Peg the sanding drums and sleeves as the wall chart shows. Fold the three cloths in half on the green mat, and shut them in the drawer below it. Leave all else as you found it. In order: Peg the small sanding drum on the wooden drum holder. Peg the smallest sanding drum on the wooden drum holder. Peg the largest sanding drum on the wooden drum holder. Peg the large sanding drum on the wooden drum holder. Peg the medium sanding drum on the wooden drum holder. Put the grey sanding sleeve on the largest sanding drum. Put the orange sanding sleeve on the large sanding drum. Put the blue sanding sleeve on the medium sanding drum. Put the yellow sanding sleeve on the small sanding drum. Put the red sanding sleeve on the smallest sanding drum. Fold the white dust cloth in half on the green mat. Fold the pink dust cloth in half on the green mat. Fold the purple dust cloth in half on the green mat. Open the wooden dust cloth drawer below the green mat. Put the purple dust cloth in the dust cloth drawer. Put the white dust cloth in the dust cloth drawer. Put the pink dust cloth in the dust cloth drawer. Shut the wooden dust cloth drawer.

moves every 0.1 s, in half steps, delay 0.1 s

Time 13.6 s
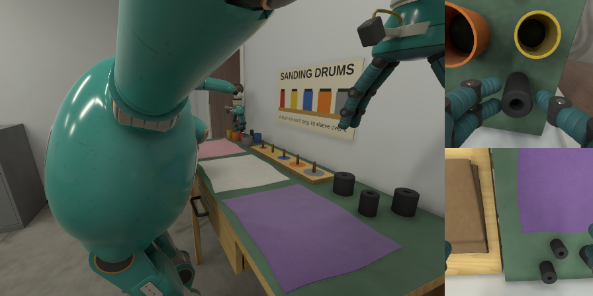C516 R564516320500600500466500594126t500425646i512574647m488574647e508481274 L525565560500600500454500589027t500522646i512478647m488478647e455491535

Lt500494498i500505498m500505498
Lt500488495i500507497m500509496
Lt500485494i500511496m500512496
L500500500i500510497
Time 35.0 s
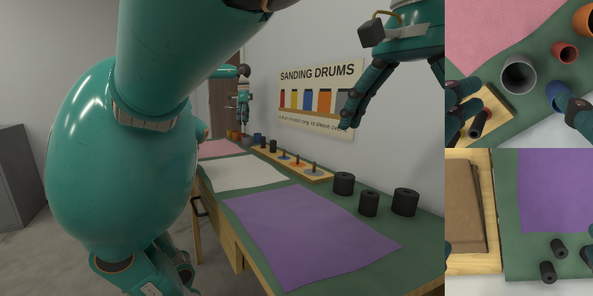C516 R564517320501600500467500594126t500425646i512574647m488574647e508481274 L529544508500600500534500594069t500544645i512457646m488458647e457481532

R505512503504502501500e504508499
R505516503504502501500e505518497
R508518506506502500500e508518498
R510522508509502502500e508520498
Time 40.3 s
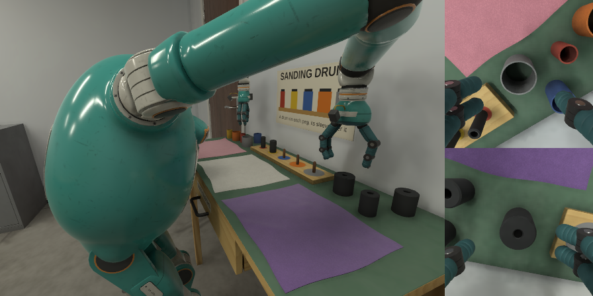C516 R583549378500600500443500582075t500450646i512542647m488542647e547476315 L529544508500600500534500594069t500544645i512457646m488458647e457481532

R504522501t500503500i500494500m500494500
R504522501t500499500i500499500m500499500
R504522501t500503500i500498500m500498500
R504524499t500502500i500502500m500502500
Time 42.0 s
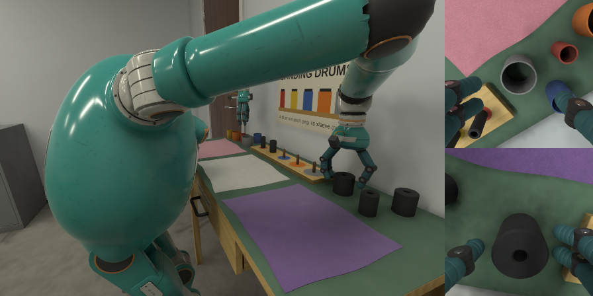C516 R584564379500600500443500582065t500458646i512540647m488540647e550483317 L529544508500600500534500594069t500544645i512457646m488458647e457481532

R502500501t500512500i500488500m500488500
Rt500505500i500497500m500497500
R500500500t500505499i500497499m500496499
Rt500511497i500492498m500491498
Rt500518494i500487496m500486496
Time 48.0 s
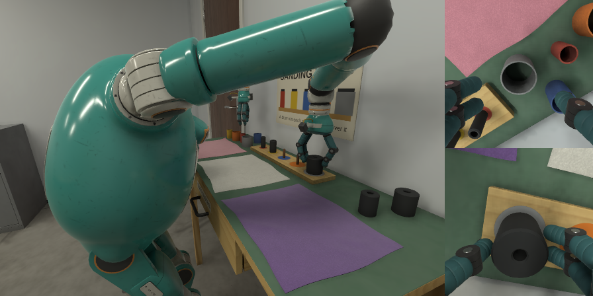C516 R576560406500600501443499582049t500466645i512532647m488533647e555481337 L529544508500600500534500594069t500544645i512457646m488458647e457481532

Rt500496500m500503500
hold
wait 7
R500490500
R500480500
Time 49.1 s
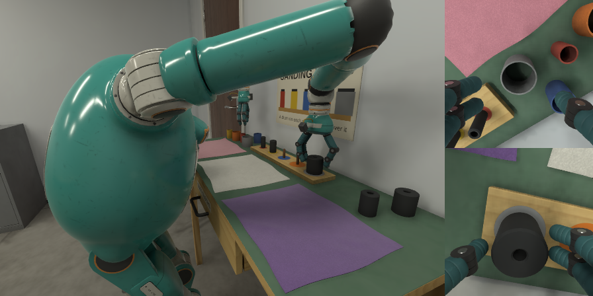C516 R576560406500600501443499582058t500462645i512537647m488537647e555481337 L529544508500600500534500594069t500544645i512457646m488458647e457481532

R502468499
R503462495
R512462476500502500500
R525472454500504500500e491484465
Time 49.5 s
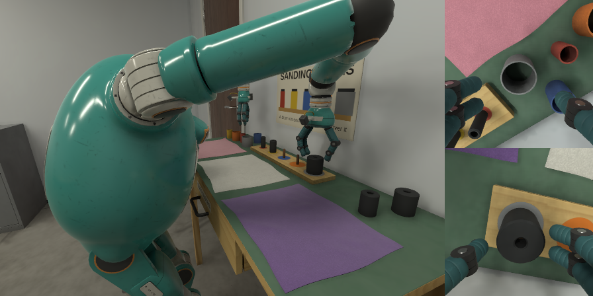C516 R576553406501600501443499582058t500462645i512537647m488537647e554479336 L529544508500600500534500594069t500544645i512457646m488458647e457481532

R535484437500504500500e488488454
R541498427501504498500
R543504422501506498500
R543506422499506498500
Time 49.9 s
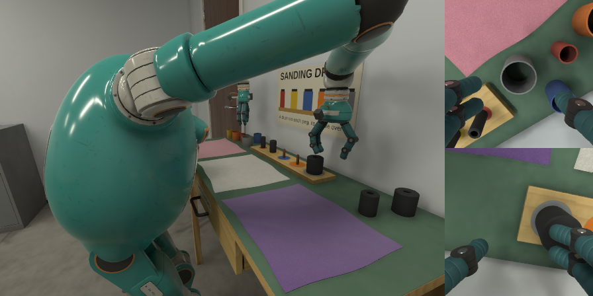C516 R583549393502600502445499584058t500462645i512537647m488537647e551476326 L529544508501600500534500594069t500544645i512457646m488458647e457481532

R544502424499504498500
R542502425501504498500
R541502423501506498500
R543504422501506496500
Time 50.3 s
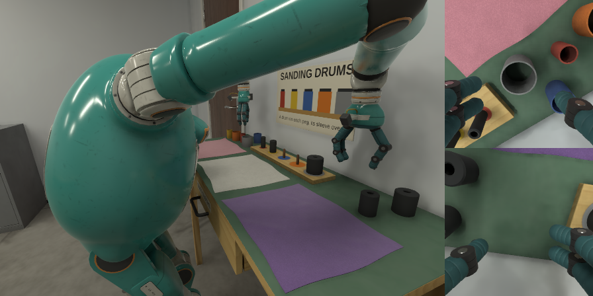C516 R592550376503600503448499586058t500462645i512537647m488537647e548478315 L529544508500600500534500594069t500544645i512457646m488458647e457481532

R544504424501506496500
R541508427
R533522439499504498500e493506483
R525540456
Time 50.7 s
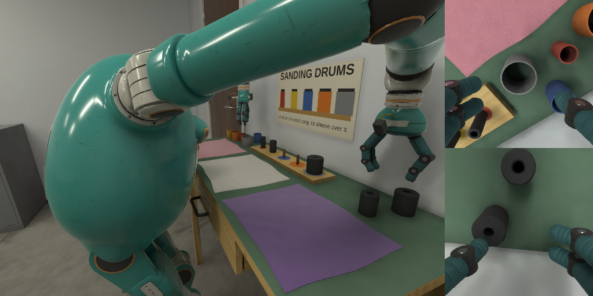C516 R602551360505600503452500588058t500462645i512537647m488537647e545480308 L529544508500600500534500594069t500544645i512457646m488458647e457481532

R513546478
R504544493
R500536500
R500526500
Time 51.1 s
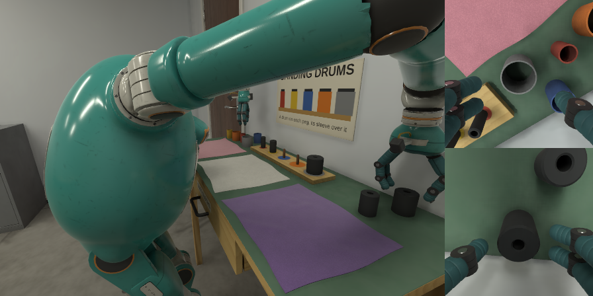C516 R605561353506600503453500588058t500462645i512537647m488537647e546483307 L529544508501600500534500594069t500544645i512457646m488458647e457481532

R500512500
hold
hold
hold
hold
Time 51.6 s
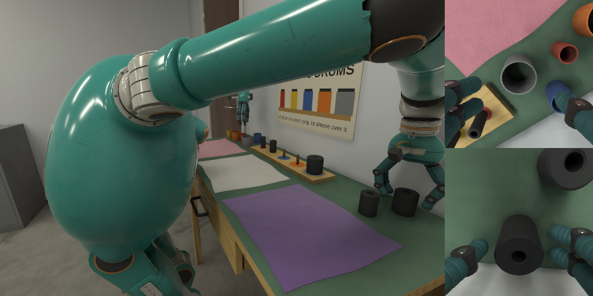C516 R605564354506600503453500588058t500462645i512537647m488537647e546485307 L529544508500600500534500594069t500544645i512457646m488458647e457481532

Rt500508500i500492500m500492500
Rt500512500i500488500m500488500
Rt500512500i500488500m500488500
Rt500508500
Rt500503499i500498499m500498499
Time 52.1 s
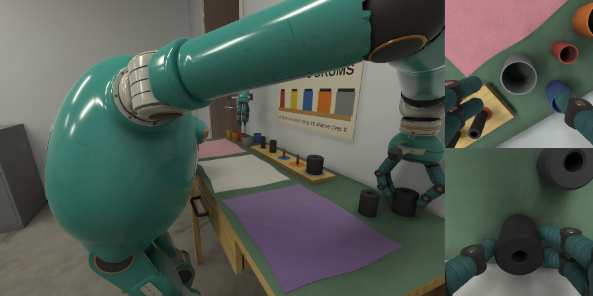C516 R605564353506600503453500588037t500472646i512526647m488527647e546485307 L529544508500600500534500594069t500544645i512457646m488458647e457481532

Rt500509497i500495498m500493498
R500502500t500516494i500490496m500488496
Ri500490497
Rt500517495i500488497m500485496
R502500499t500511498i500492499m500489498
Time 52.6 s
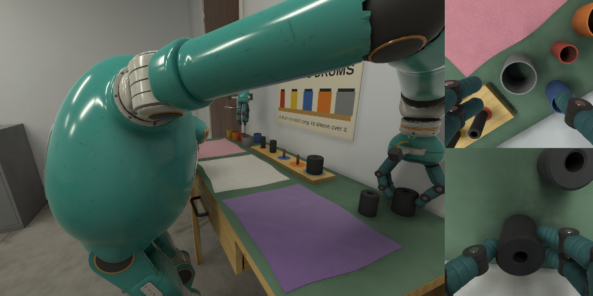C516 R605564353506600503453500588034t500474645i512524646m488526646e546485307 L529544508500600500534500594069t500544645i512457646m488458647e457481532

Rt500511497
hold
Rm500489497
hold
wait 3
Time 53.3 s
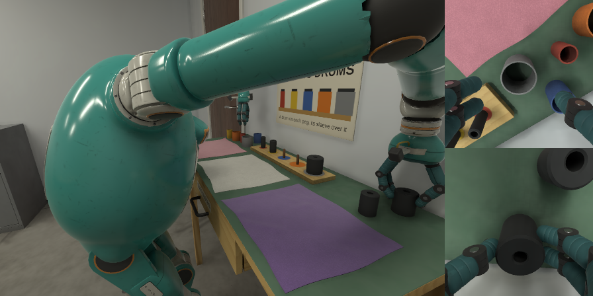C516 R605564353506600503453500588035t500473645i512524646m488526647e546485307 L529544508500600500534500594069t500544645i512457646m488458647e457481532

hold
R500490500
R500478500
R500464500
R499454498
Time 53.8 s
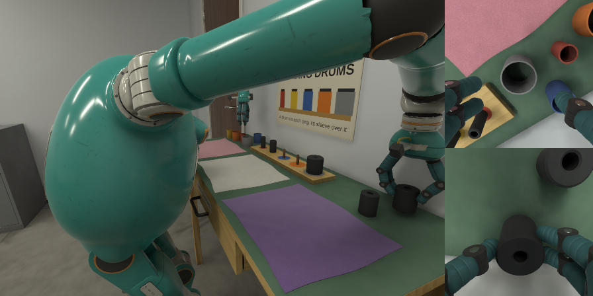C516 R605561353506600503453500588035t500473645i512524646m488526647e546484307 L529544508500600500534500594069t500544645i512457646m488458647e457481532

R500438500t500513496i500491498m500488497
R499428504t500515495i500490497m500487496
R491428521t500517495i500488497m500485496
R480436541500498500500
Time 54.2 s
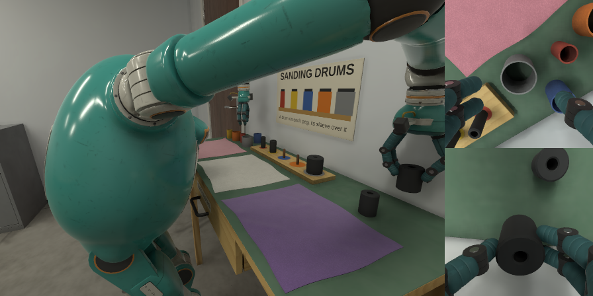C516 R605547354506600503453500588034t500474645i512524646m488526647e544480306 L529544508500600500534500594069t500544645i512457646m488458647e457481532

R469460562
R461486577500496500500e510484528
R458500584500496500500e511484534
R458500584500496500500
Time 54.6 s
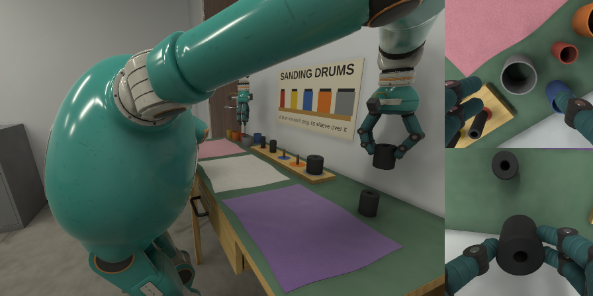C516 R598540368506600503451500587034t500474645i512524646m488526647e545475310 L529544508500600500534500594069t500544645i512457646m488458647e457481532

R456500584500496500500
R456500584502496499500
R456500584502494499500
R458500584
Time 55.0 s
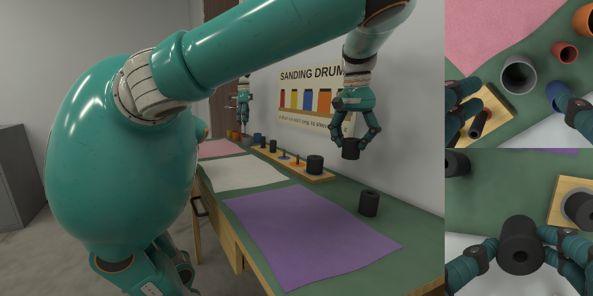C516 R588540387507600504448500586034t500474645i512524646m488526647e548473319 L529544508500600500534500594069t500544645i512457646m488458647e457481532

R458498584501496502500
R458498584502496501500e510488561
R456500582502496499500e508490562
R457500580499494498500e507496564
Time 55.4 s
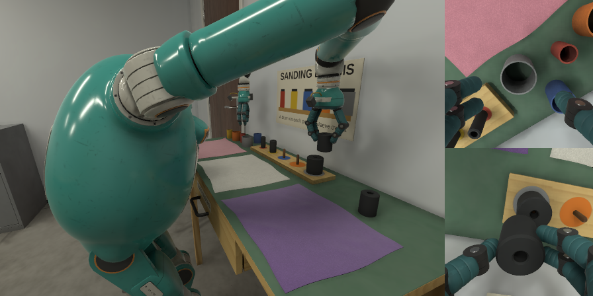C516 R579540405506600505446499584034t500474645i512524646m488526647e551472331 L529544508500600500534500594069t500544645i512457646m488458647e457481532

R461504577e505500565
R465510569502498499500e503502559
R474524550
R482528534
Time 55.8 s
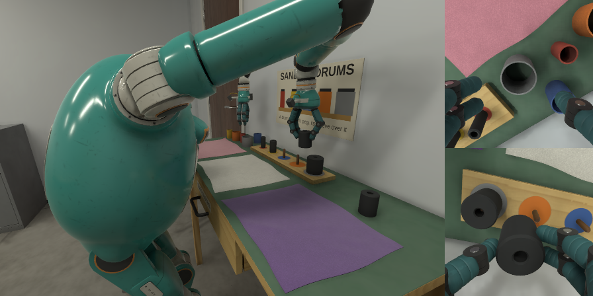C516 R571542421507600505443500582034t500474645i512524646m488526647e552472345 L529544508500600500534500594069t500544645i512457646m488458647e457481532

R489524522500498500500
R493520514
R496512507
hold
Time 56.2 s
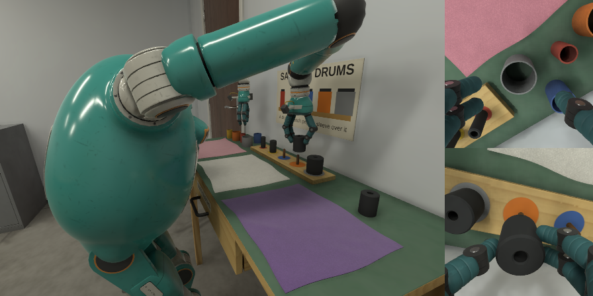C516 R569547425507600505443500582034t500474645i512524646m488526647e553474351 L529544508500600500534500594069t500544645i512457646m488458647e457481532

hold
hold
R502500499500496500500
R502502499501492502500
R500504500501490502500
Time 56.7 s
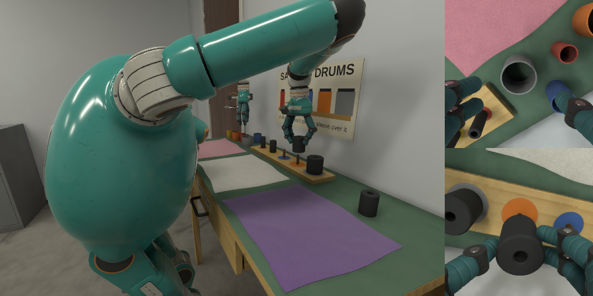C516 R569548426507600505442500581034t500474645i512524646m488526647e553475351 L529544508500600500534500594069t500544645i512457646m488458647e457481532

R500504500501486502500
R500506500499478502500
R502510499499474502500
R500516500501480502500
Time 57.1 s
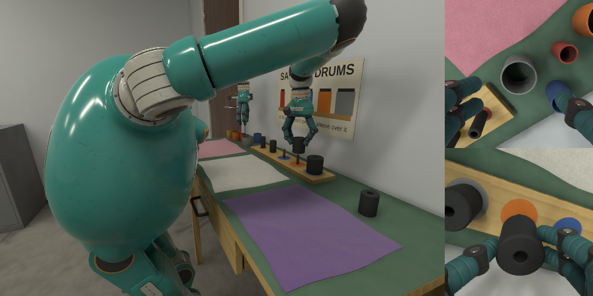C516 R569549425504600505433499574034t500474645i512524646m488526647e554476351 L529544508500600500534500594069t500544645i512457646m488458647e457481532

R500522500501486502500
R500524500
R500526500
R500526500
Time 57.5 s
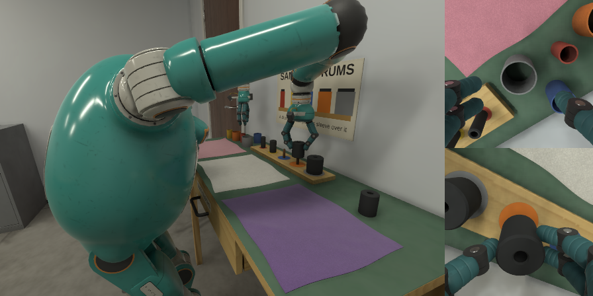C516 R569553426502600505425498566034t500474645i512524646m488526647e554479351 L529544508500600500534500594069t500544645i512457646m488458647e457481532

R500522500
R500516500
R500514500
R500512500
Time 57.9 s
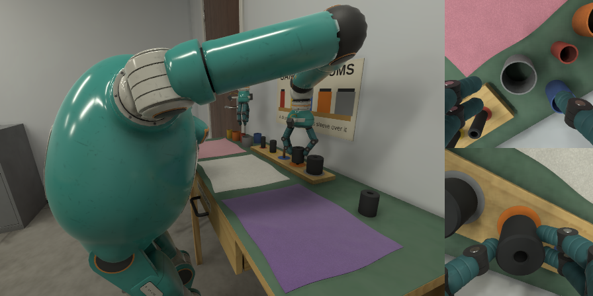C516 R569558426502600505425498566034t500474645i512524646m488526647e555482351 L529544508500600500534500594069t500544645i512457646m488458647e457481532

R500508500
hold
hold
hold
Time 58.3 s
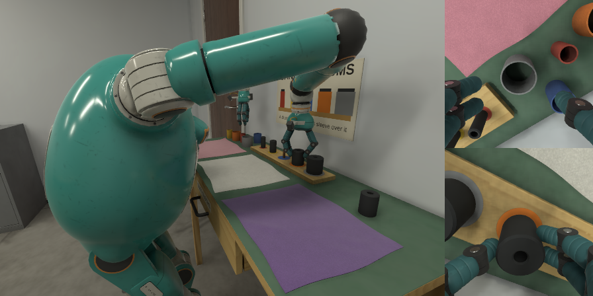C516 R569560425502600505425498566034t500474645i512524646m488526647e555483352 L529544508500600500534500594069t500544645i512457646m488458647e457481532

Rt500508498i500494498m500492498
R500500500t500499500i500499500m500499500
Rt500499500i500502500m500502500
Rt500498500i500503500m500503500
Rt500497500i500504500m500504500
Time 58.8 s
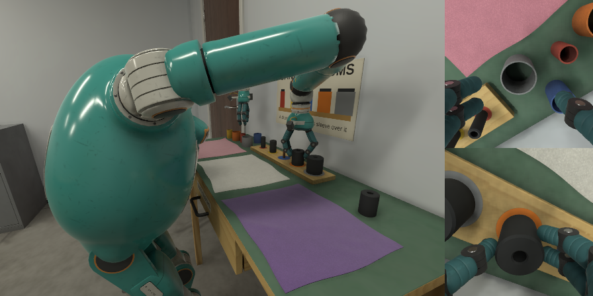C516 R569560426502600505425498566038t500472645i512526647m488528647e555483352 L529544508500600500534500594069t500544645i512457646m488458647e457481532

Rt500495500i500507500m500505500
Rm500503500
Ri500504500
hold
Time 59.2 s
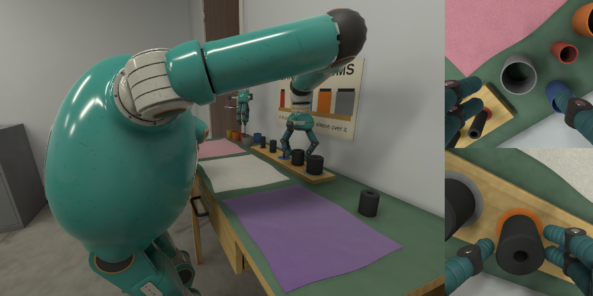C516 R569560425502600505425498566047t500467645i512532647m488532647e555483351 L529544508500600500534500594069t500544645i512457646m488458647e457481532

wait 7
R500490500t500499500m500501500
R500480500
R500468500
R501462496
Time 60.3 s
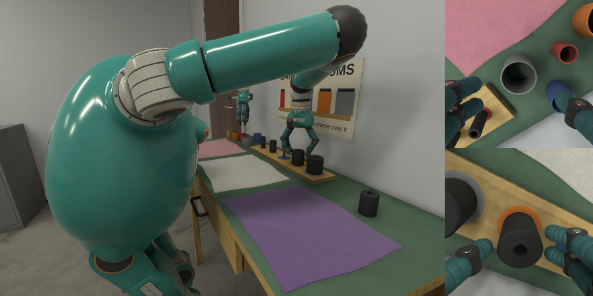C516 R569557426502600506425498566049t500466645i512532647m488533647e555482351 L529544508500600500534500594069t500544645i512457646m488458647e457481532

R506458482
R509460463
R513476441498498501500
R517492425
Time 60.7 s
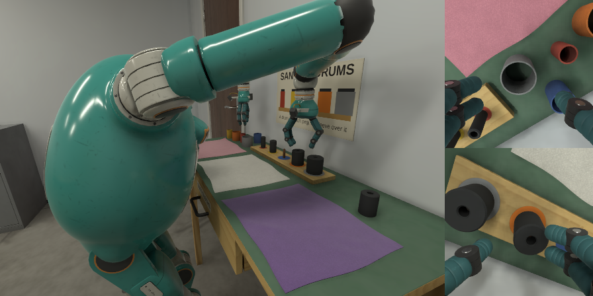C516 R570548420503600506425498566049t500466645i512532647m488533647e554477346 L529544508500600500534500594069t500544645i512457646m488458647e457481532

R519502416497500503500e492492432
R519502416
R520502418
R519502416498498501500
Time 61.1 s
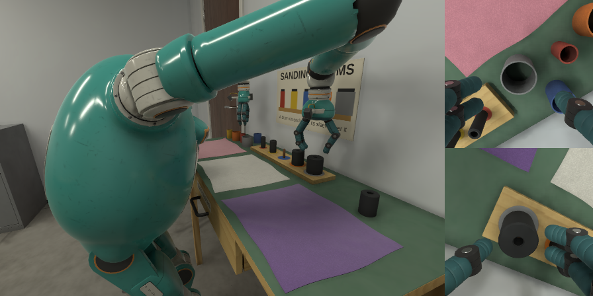C516 R574548402502600504425498566049t500466645i512532647m488533647e552476332 L529544508500600500534500594069t500544645i512457646m488458647e457481532

R519504416496498501500
R520502418
R520502418
R519502416498500501500
